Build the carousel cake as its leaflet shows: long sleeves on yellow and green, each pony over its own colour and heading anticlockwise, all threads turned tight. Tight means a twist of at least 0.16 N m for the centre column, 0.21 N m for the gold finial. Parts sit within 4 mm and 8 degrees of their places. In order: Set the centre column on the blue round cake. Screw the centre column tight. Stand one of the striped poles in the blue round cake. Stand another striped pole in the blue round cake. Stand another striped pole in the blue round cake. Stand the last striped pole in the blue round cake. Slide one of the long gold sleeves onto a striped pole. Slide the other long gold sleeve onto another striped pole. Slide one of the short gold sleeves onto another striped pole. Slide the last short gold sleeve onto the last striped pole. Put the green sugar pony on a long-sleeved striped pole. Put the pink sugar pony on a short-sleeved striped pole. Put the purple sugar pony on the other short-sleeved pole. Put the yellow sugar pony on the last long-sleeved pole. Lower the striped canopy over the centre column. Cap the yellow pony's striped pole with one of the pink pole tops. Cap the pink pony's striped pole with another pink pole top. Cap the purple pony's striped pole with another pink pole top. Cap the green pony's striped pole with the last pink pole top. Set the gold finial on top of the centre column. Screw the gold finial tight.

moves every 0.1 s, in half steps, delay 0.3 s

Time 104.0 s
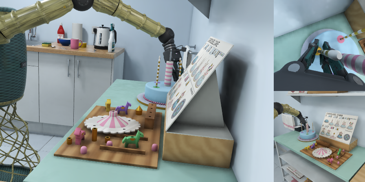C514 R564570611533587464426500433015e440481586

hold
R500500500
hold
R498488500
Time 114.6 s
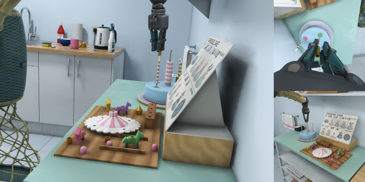C514 R531532584509599511421500561016e412442553

R500504500
R500510500
R500512500
R500512500
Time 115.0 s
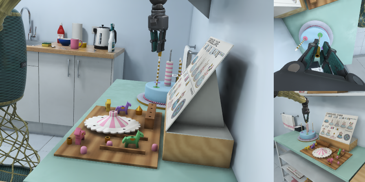C514 R531532584509599511421500561016e412442553

R500514500
R500520500
R498536502
R498554502
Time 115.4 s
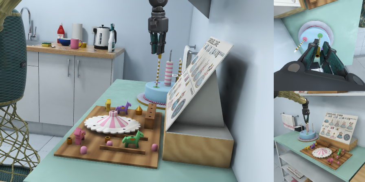C514 R531535583509599511421500561016e413443553

R500568500e518518492
R498578500
R498580500
R498578500
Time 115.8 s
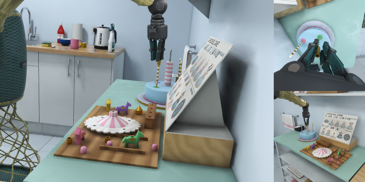C514 R531544584509599511421500561016e415444553

R498570500
R498558500e518520494
R498542500e514516492
R498526500e510510498
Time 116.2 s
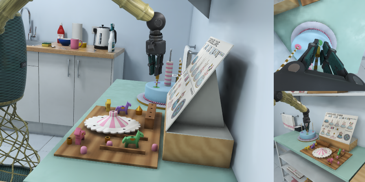C514 R531562583509599511421500561016e420449553

R500512500e504504500
Re502502500
hold
hold
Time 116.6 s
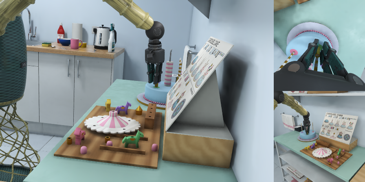C514 R531570583509599511421500561016e423453552

R498500502500500500514
hold
hold
hold
R500482500
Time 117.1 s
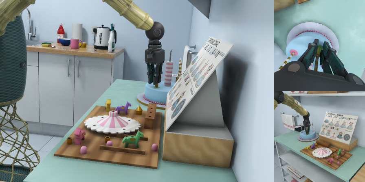C514 R531570583509599511421500561019e423453552

R500454500
R500422500
R500400500
R500394500e468470497
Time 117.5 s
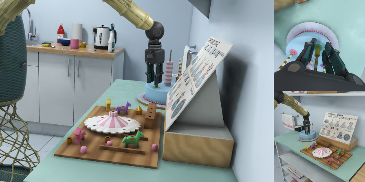C514 R531569583509599511421500561030e423453552

R498398500e472474495
R490426484500504502500
R471470457502512502500
R457506431502516500500
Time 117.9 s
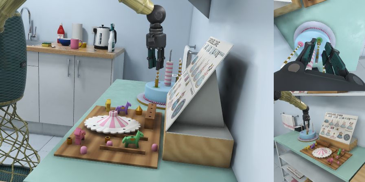C514 R531546583509599511421500561030e415445552

R448524413500520500500
R446528411500522500500e459474459
R444530413500522500500e459476457
R444530409498522502500e461478463
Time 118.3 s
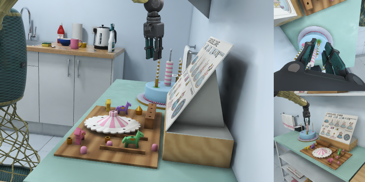C514 R525541575510599511425500567030e409440548

R444528409498522502500
R444530411500522500500
R444530411500522500500
R444528409498520502500e467488467
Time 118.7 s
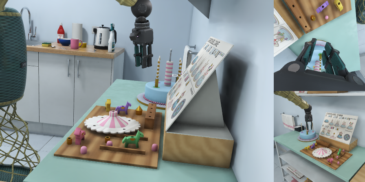C514 R513547555511599510438500578030e400434539

R444528409498520502500e469492467
R444530411500522500500e469492469
R446528411500522500500e471494471
R446528411498522500500e475494472
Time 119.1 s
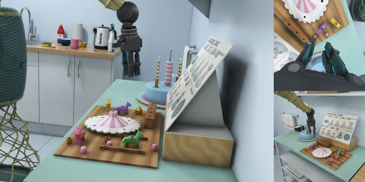C514 R501554535513599508451499587030e392431531

R444530411498522502500e478496476
R444530411498522502500e488494496
R444528409498522500500e490496496
R444528411498522500500e490498486
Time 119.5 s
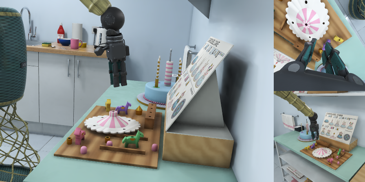C514 R487561512514599505469499595030e384430522

R444528411500522500500e498502494
R446530409500522502500
R446528411498522502500
R444528411498520500500
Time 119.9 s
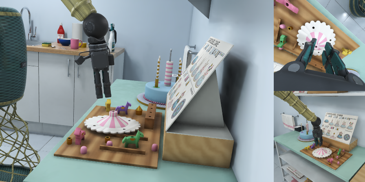C514 R476567495515599503483500599030e382429520

R442530411498520500500
R446534417500520500500e508514480
R457538427498520500500e514516478
R467534443498514502503e509518474
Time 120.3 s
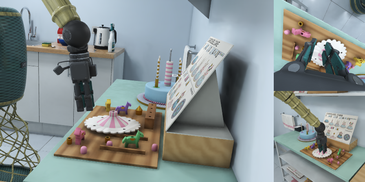C514 R464573475515599501499499600030e380431515

R475528460498510502500e508514478
R486518478e506510488
Re504502498
R498498502500500500500
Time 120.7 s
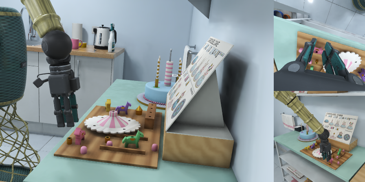C514 R454581459514599499513499599031e381434508

hold
hold
hold
hold
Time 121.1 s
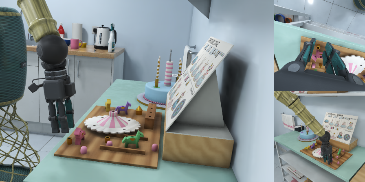C514 R453584456514599498515500599033e382435506

hold
hold
hold
R502516500
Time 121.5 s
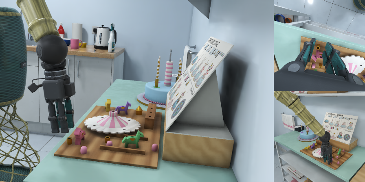C514 R452584456514599498515500599033e382435506

R500532500
R500536500
R500530500
R500522502
R500516502
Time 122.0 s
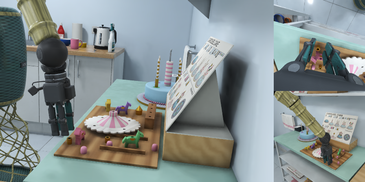C514 R453587456514599498515500599033e383437505

hold
hold
R498498502500500500467
hold
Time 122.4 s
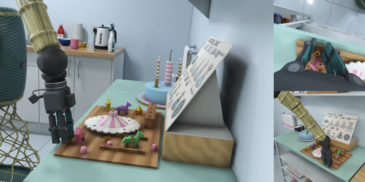C514 R453593456514599498515500599033e386440502

hold
R500500500
R500498500
R500482500
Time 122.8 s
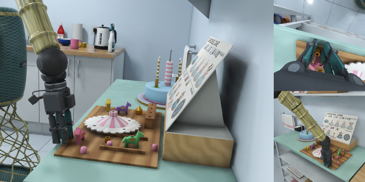C514 R453593456514599498515500599015e386440502

R500464500
R500456502
R500458502
R500468502
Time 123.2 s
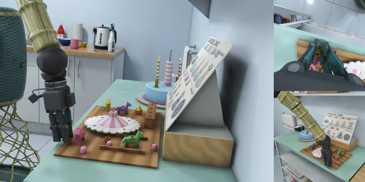C514 R453590456514599498515500599015e386439503

R500478502
R500488500
hold
hold
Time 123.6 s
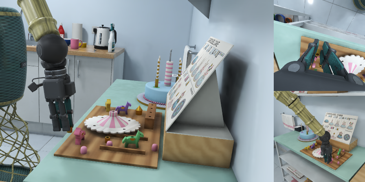C514 R453582456514599498515500599015e382434508

hold
R516480522500492500500e492492508
R537462543500482500500e490486518
R553458563498472500500
R565466575498464500500
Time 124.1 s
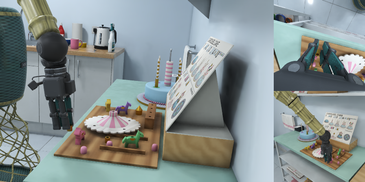C514 R453581456514599499514499599015e381434508

R570470579500462500500
R569472577502462500500e508502508
R570470579502462498500e508504502
R570470579502462498500e514504506
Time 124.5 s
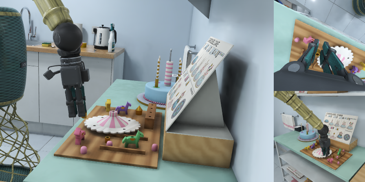C514 R464574468514599500495501600015e382432514

R570470581500462500500e518506508
R570472581500462500500e522510508
R570472579502462498500
R570472579502462498500
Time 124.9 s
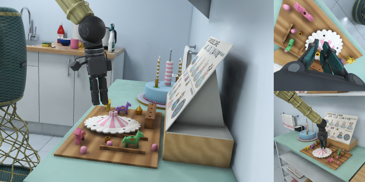C514 R479568485513599505467500594015e385432517

R570470579502462500500
R570470581500462500500
R570470579500462498500e536522509
R570472579502462498500e538526505
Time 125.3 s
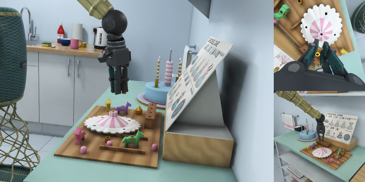C514 R494562503511599508441500581015e391435519

R570472579502462498500e542528509
R570472579500462500500e546528515
R570472581500462500500
R570472579502462498500
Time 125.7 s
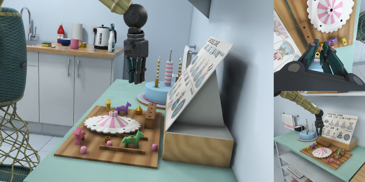C514 R510555520508599512420500560015e400439523

R570472579502462498500
R570472579500462498500
R570472581500462500500
R570472581500462500500
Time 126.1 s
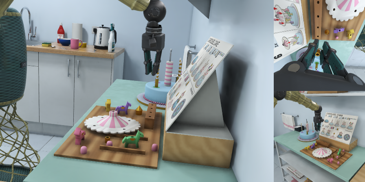C514 R525549537505599514406500534015e411446528

R570472579502464498500
R570472579502464498500e563570545
R570472579500462498500
R569474577500462500500
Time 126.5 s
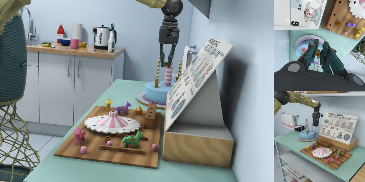C514 R541543555500599514400499506015e424456537

R559478567500468500500
R547486553500476498500
R529500533500484498500
R512514516
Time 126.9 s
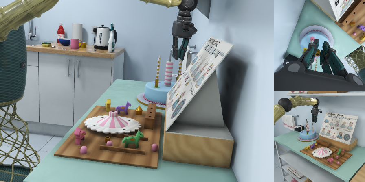C514 R556536571496599515403500477015e438474550

R504514504500498500500
R500504500
hold
hold
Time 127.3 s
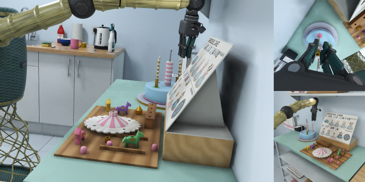C514 R563537579495599514406500465015e447490560

R500504498
R500508498
R500512500
R498512500
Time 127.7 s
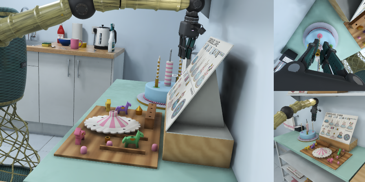C514 R563537580495599514407500464015e446490560

R498514500
R500518500502500498500
R500536502
R500554502500500500500
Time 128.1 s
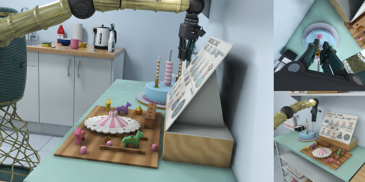C514 R563539579495599514407500465015e446489559

R500570500
R502576500
R500578500
R500578500
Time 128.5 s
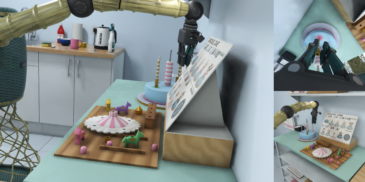C514 R563549579495599515407500465015e446489556

R500570500
R500560500e506518488
R500542500
R500526498
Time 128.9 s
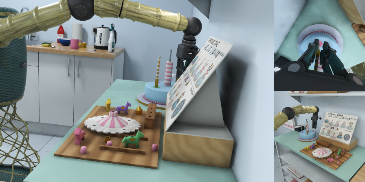C514 R563564579495599515407500465015e447492555

R500512502
hold
hold
R498500500
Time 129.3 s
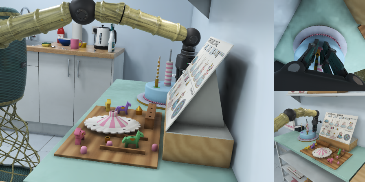C514 R563575579495599515407500465015e448495554

hold
hold
R500500500500500500514
hold
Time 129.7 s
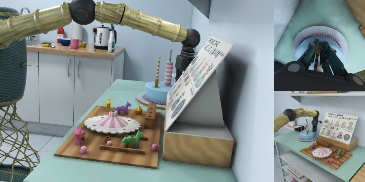C514 R563575579495599515406501465015e448495554

hold
hold
R500494502
R500470502
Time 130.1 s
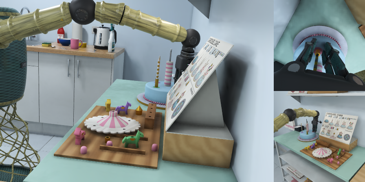C514 R563575579495599515406501465030e448495554

R500440500
R498412500
R498396500
R500390500
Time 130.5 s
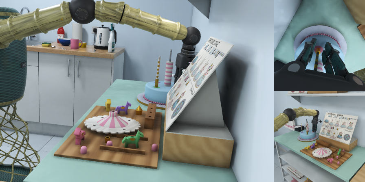C514 R563571579495599515406501465029e448494554

R498396498
R492420488498500500500
R481448470494502498500
R465480445490502496500
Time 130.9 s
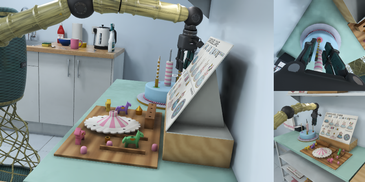C514 R563548579495599515406501465029e446489556

R450502421486502496500e447410443
R442514409486502496500e443414439
R442516409484504494500e441422447
R442518409484504494500e443432457
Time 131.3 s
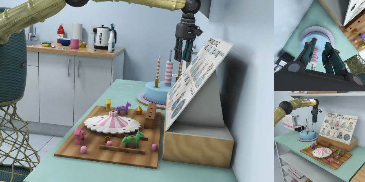C514 R558540570498600509406501466029e441478553

R440518411484502496500e447442465
R442522411484502496500e451448471
R444528413484504496500e456456475
R446532413484504496500e460464479
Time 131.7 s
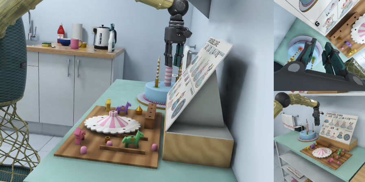C514 R545544550502600498405501468029e428461541

R446536415484502496500e464468483
R446536415484502496500e468472485
R446536415484504496505e470474489
R446536415484504496500e474478495
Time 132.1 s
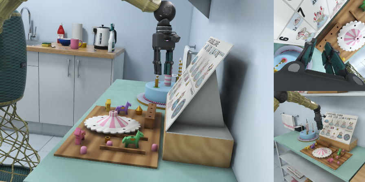C514 R532551531505599486405501470029e418451535

R446538415482502496500e478480498
R444536417482502496500e480484500
R444536417484504496500
R446536415484504496500
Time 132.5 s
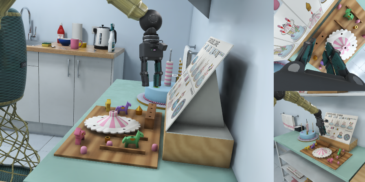C514 R520559512508596475404501472034e411445532

R446536415484502496500
R446538415484502496500e500496512
R446538415484504496500e506500514
R446538415484504498500e514504522
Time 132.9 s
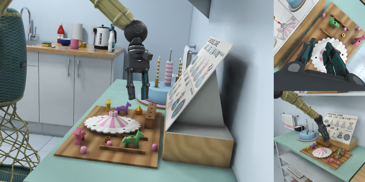C514 R507568490511592462404500473034e407441532

R446536417482502498500e521510528
R451532425484502496500
R459528435486502496500
R471520453490502498500
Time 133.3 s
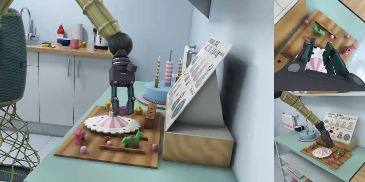C514 R495577471512587451403500475034e409442535

R481514470492502500500
R490506486
R498500498
hold
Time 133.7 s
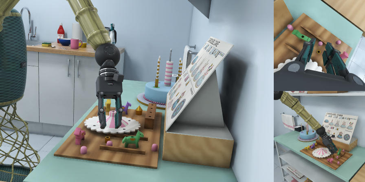C514 R488582460513583445403500477034e414445540

hold
R500516500
R500532500
R500536500
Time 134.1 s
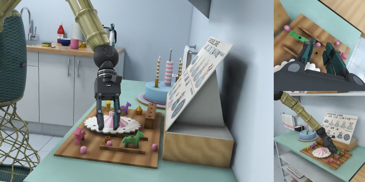C514 R487582460513582444403499477034e414446541

R500530502
R500522502e514514500
R500516502
hold
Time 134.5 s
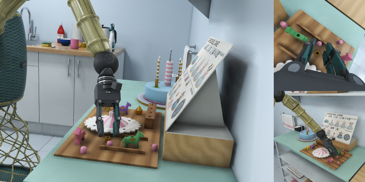C514 R487588460512582444403499477034e418449543

hold
R500498502
R500500502500500500466
R500500500
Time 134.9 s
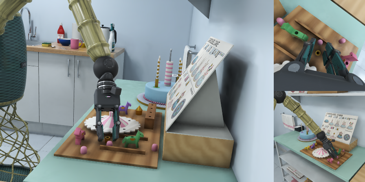C514 R487591460512582444403499477034e420451543

hold
hold
hold
hold
